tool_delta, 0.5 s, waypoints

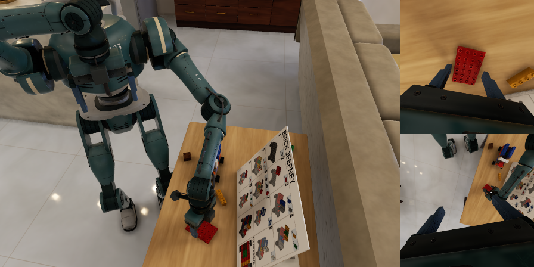R -234 424 550, 0 100 0, 95 0 32, 110. L -24 896 469, 0 100 0, 56 0 83, 71. Base. Camera 929, -2 70 71, 100 3 0

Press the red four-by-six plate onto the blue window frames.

R500500500 L501500511500500500491 B500500500
